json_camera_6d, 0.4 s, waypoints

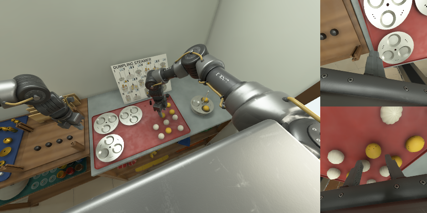R 18 40 811, 19 64 74, 40 -74 54, 52. L -423 111 608, 0 59 81, 99 11 -8, 0. Base. Head -22 54. Camera 745, 0 -58 -81
{"right": {"position": [0.018, 0.040, 0.811], "rotation": [-0.899, -0.192, 0.395, 0.396, -0.744, 0.539], "gripper": 0.052}, "left": {"position": [-0.423, 0.111, 0.608], "rotation": [0.139, -0.802, 0.580, 0.990, 0.114, -0.079], "gripper": 0.000}, "base": [0.000, 0.000, 0.000], "head": [-0.382, 0.948]}

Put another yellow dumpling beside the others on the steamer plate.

{"right": {"position": [0.019, 0.060, 0.842], "rotation": [-0.900, -0.194, 0.392, 0.395, -0.744, 0.539], "gripper": 0.052}, "left": {"position": [-0.422, 0.111, 0.607], "rotation": [0.139, -0.802, 0.581, 0.990, 0.114, -0.079], "gripper": 0.000}, "base": [0.000, 0.000, 0.000], "head": [-0.383, 0.948]}
